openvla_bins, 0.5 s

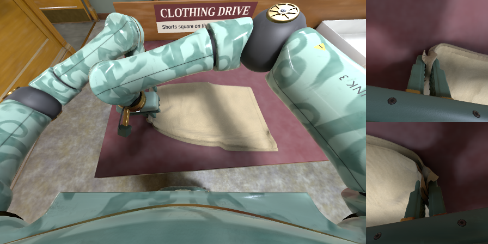R -115 -26 442, 11 25 96, -99 11 9, 7. L -125 -137 504, 12 45 88, 99 -10 -8, 9. Base. Head 0 62. Camera 407, 0 -47 -88

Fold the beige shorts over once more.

146 108 92 127 123 130 13 146 108 93 128 123 130 12 128 128 128 128 128
